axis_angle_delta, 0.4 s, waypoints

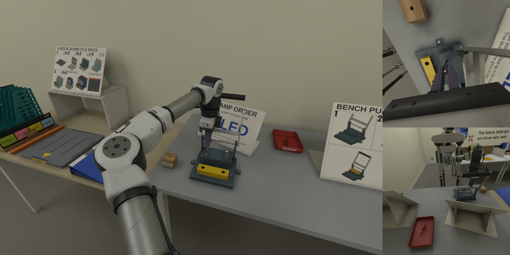R 776 233 120, 0 0 -100, 99 16 0, 10. Camera 250 41 514, 77 39 -51, 45 -89 0

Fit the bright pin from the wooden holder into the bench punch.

position: 0.0 0.0 -2.2; rotation: -0.43 -0.66 0.62 0.1; gripper: 0.0
